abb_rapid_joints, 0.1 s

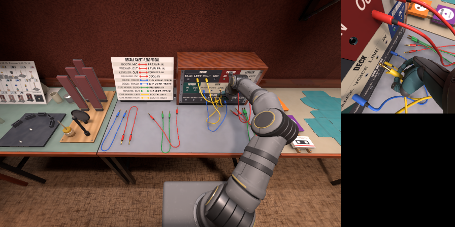R joints 43 54 43 65 -35 51 106, 648 -145 146, 48 56 -67, 0 -77 -64, 0, tips 14 32 90, 17 51 91, 5 38 53. Torso joints 560. Base. Head 0 49. Camera 18 158 710, 66 0 -75, 0 -100 0
MoveAbsJ [42.7,53.6,43.3,65.4,-34.9,50.6,105.9], vmax, fine, tool0;
g_MoveTo 0.0;
Set_thumb [14.3,32.2,89.5];
Set_index [16.7,50.8,90.7];
Set_middle [5.1,37.5,52.8];
Set_torso [560.3];
Set_base [0.0,0.0,0.0];
Set_head [-0.1,48.8];

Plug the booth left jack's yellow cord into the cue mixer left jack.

MoveAbsJ [39.9,56.6,40.6,66.5,-36.4,46.0,108.4], vmax, fine, tool0;
Set_thumb [16.4,41.5,84.9];
Set_index [17.3,42.0,86.1];
